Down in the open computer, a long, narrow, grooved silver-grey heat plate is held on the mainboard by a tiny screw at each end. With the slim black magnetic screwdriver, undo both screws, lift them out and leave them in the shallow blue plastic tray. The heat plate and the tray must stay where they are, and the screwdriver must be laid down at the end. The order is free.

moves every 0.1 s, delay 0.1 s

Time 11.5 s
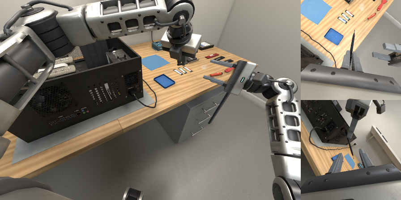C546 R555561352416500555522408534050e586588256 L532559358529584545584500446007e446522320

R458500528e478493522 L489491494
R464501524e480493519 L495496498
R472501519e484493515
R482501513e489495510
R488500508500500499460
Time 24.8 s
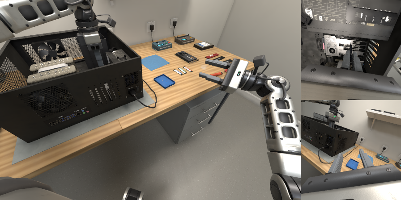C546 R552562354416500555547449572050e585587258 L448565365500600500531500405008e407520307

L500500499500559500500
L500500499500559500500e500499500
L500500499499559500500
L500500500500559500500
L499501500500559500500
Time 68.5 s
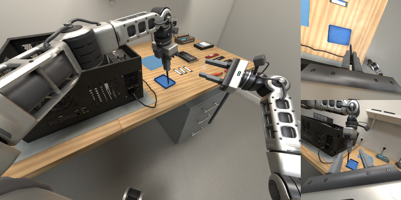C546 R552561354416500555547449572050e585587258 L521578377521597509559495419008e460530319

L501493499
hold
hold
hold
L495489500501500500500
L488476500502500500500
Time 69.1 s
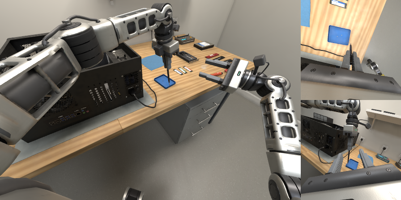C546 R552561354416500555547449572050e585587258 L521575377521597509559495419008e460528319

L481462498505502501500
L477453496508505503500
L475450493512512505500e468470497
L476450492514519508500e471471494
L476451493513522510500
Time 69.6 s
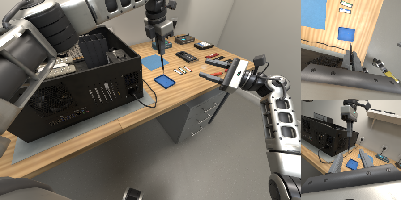C546 R552561354416500555547449572050e585587258 L511555375518596521551508414008e446517319

L475452496511522510500
L469455499508523510500
L463459502505523511500
L457466503504523511500
L453473503504523512500
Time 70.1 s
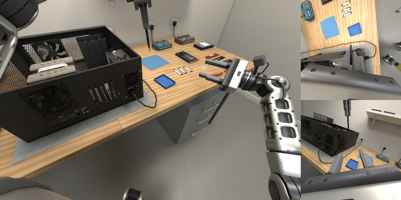C546 R552561354416500555547449572050e585587258 L497531373513594532512531406008e436505315

L449481504503523512500
L448489504502523512500
L446496505502523513500
L445500505501523513500
L446503507498524512500
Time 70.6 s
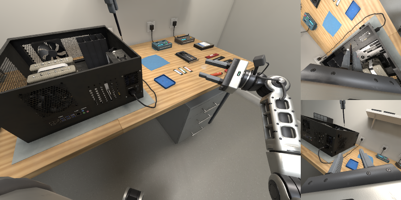C546 R552561354416500555547449572050e585587258 L467520375505594534459533415008e422503310

L447508511495524512500
L451518514492524511500
L456529515489524509500
L466541515490525507500
L478550513492526505500
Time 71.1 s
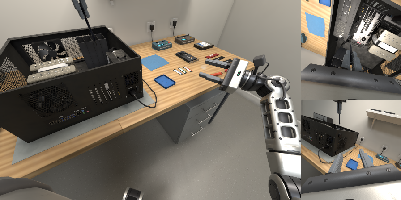C546 R552561354416500555547449572050e585588258 L439528381499598521421512440008e417506309

L488555512493526504500
L494555511493525503500
L498547508495518501500
L499537505497510500500
L500526503498505500500
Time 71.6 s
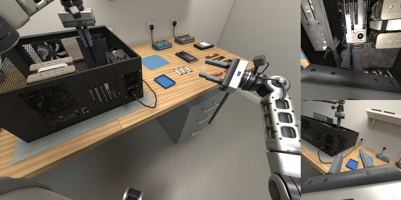C546 R551561354417500555548450572050e585587258 L432556387499600508402501479008e420518314

L501517503
L500509501
L499504500
hold
hold
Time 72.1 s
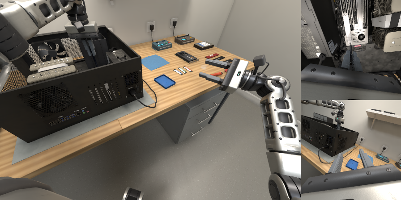C546 R552561354416500555547449572050e585587258 L431565388500600506401500484008e420522315

L501499500
hold
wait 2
L501502502500507501500
L502505504500513501500
L501507503500509501500
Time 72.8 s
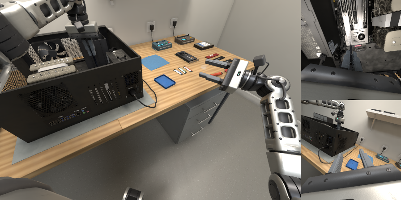C546 R552561354416500555547449572050e585588258 L432565389499600506401500488008e421522315

L500506501500503500500
L500504500
L500504500
hold
hold
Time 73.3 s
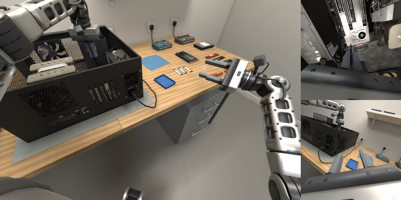C546 R551561354416500555547449572050e585587258 L432568389499600506400500496008e422523316

hold
L500500500
L500498499
L500497499
hold
L500500500
L500502500
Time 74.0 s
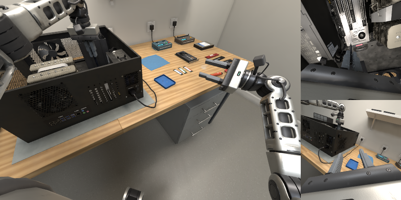C546 R552561354416500555547449572050e585588258 L432567389499600506400500496008e422523315

L500504500
L500504500500496500500
L500503501500475499500
L501504501500453497500
L501504502500443496500
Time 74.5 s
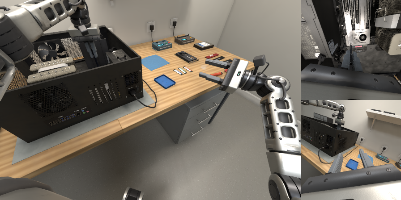C546 R551561354416500555547449572050e585588258 L432568389499600506404501471008e422523316

L501503502500441496500
L501503502500440497500
L501503502500440497500
L500503502501441496500
L499503503501441496500
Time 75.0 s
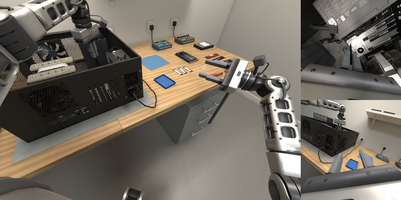C546 R551561354416500555548449572050e585588258 L433568390499600506484506401008e424523316

L498503503500440496500
L499503502500440497500
L498503502500441497500
L498503502500441497500
L498503501500440497500
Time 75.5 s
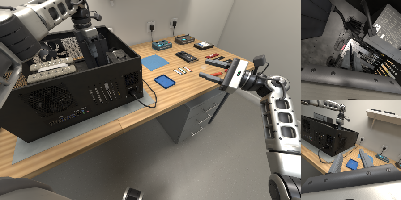C546 R551561354416500555547449572050e585588258 L432568391500600506582504442008e425523317

L497503501500440497500
L497503500500440496500
L497503500500440497500
L498503499500441497500
L498504499500441497500e495498497
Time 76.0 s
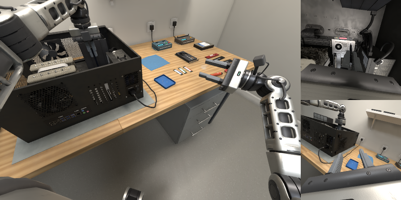C546 R552561354416500555547449572050e585588258 L431568391500600506592498539008e426523317

L498504498500440497500
L498504498500440497500
L499502498500440497500
L499503498500440496500
L500503498500440496500
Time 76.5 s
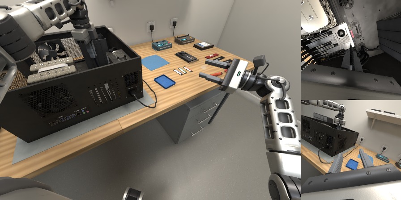C546 R552562354416500555547449572050e585588258 L431568390499600506494494600008e423523316

L500502498500445497500
L500503499499466498500
L499502500499487499500
hold
hold
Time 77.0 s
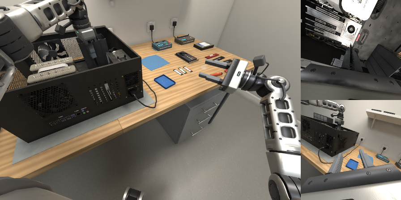C546 R551562354416500555547449572050e585588258 L431568390500600506435495576008e422523315

L500497499
L500492499500505501500
L499492500500525502500
L499496501500547503500
L499499502499557504500
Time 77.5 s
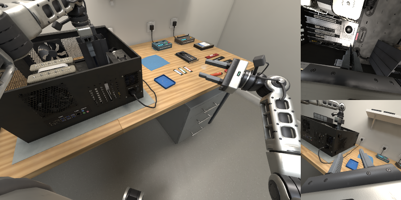C546 R551562354416500555547449572050e585588258 L431566390499600506457494590008e422522315

L500499502500558504500
L501499502500558503500
L500500502500559503500
L501500502500559504500
L501500502500559504500
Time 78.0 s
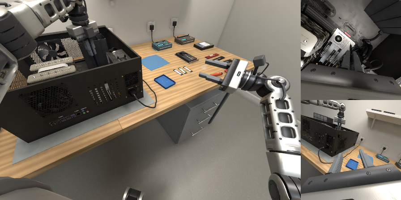C546 R552562354416500555547449572050e585588258 L431566391499600506562495578008e424522316

L502500502499559504500
L502500501499559504500
L502500500500559504500
L502500500500559503500
L502500500499558503500
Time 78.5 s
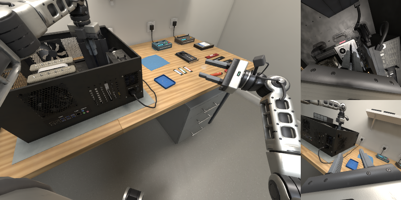C546 R552562354416500555547449572050e585588258 L432565391499600506599502489008e426522317

L502500499499558503500
L501500498500559503500
L501500498500559503500
L501500498500559504500
L501500498500559504500
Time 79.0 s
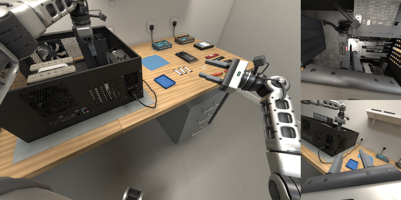C546 R552562354416500555547449572050e585588258 L433566390500600506523506403008e425522316

L500500498499559504500
L499500498499559503500
L499500498499559503500
L498500498500555503500
L500500499500535502500
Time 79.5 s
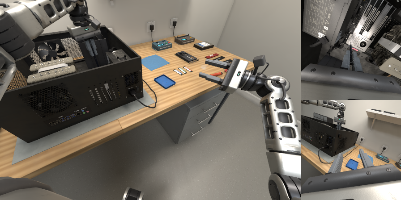C546 R552562354416500555547449572050e585588258 L433566389500600506423503437008e423522316

L500500500500514501500
hold
hold
hold
L500504501
L499508501
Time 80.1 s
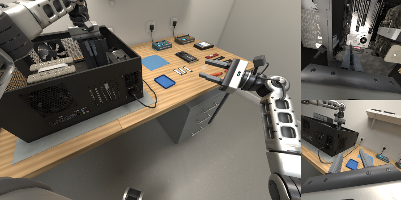C546 R552562354416500555547449572050e585588258 L432566389500600506411502455008e422522315

L499508501
L500505500500496500500
L501503501500475499500
L501502501500453497500
L501502502500443496500
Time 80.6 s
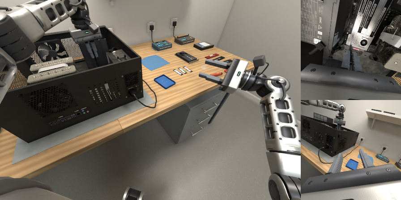C546 R552562354416500555547449572050e585588258 L432568390499600506425503434008e423523316

L501502502501441496500
L501502502501441497500
L500502503500441496500
L499502503500440496500
L499502503501440496500
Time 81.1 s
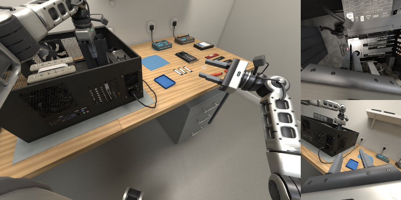C546 R552562354416500555548449572050e585588258 L433568391499600506526506404008e425523316

L499502502501441497500
L498502502501441497500
L498503502501440496500
L497503502501440496500
L498503501501441497500
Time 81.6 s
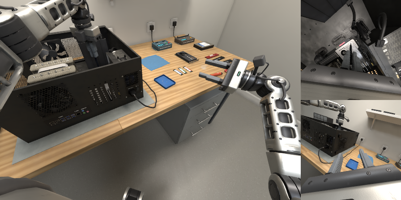C546 R551562354416500555547449572050e585588258 L432568391499600506598502482008e426523317

L498503501501441497500
L497503500501440496500
L497503500500440496500
L498503500500441497500
L499503499500441497500e495497497
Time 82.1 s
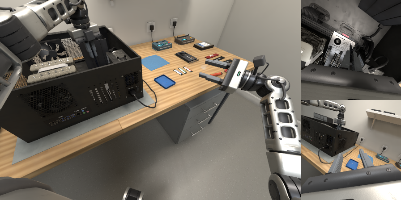C546 R552562354416500555547449572050e585588258 L431568391500600506568496573008e425524317

L499503499501440497500
L499503499500440497500
L499503499500440497500
L500503498500440497500
L500503498501441496500
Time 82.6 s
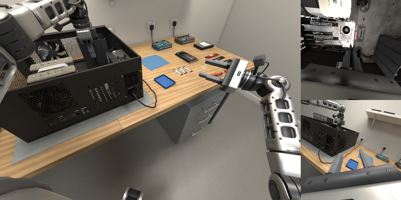C546 R551561354416500555547449572050e585587258 L431568390499600506453494588008e423522316

L500503499500445497500
L500503500500465498500
hold
hold
L500503500500499500500
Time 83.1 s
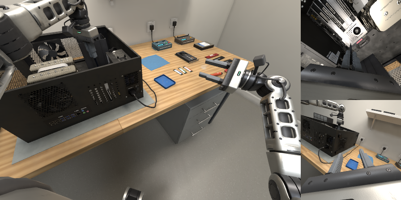C546 R552561354416500555547449572050e585587258 L431568390499600506410497543008e422523315

hold
hold
L499497500
L499492500499504500500
L499492501499525501500
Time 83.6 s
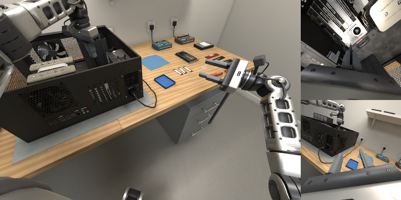C546 R552561354416500555547450572050e585587258 L431567389499600506410497543008e421522315

L499496501500547503500
L499499501500556504500
L498500502500558504500
L500500502500559504500
L500500502500559504500
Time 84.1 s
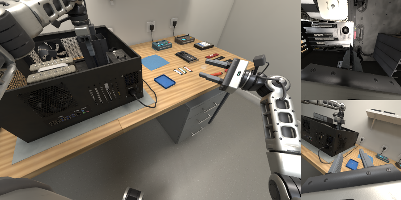C546 R552561354416500555547449572050e585587258 L431565390499600506479494598008e423521316

L500500502499559503500
L501500502499559503500
L502500502500559504500
L501500501500559504500
L501500501500559504500
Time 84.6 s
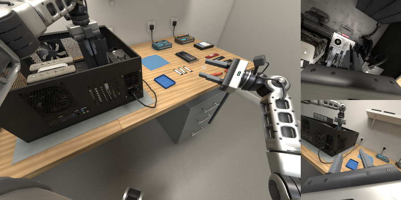C546 R552561354416500555547449572050e585587258 L431565391499600506572496569008e426521316

L502500501500559503500
L502500500500559503500
L502500500500558504500
L501500499499558504500
L502500499499559503500
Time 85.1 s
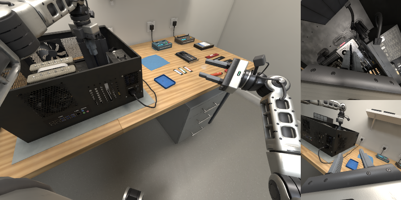C546 R552561354416500555547449572050e585587258 L432565391499600507589504456008e426521317

L502500499500559503500
L501500498500559504500
L500500498499559504500
L500500498499557503500
L500500498500546502500
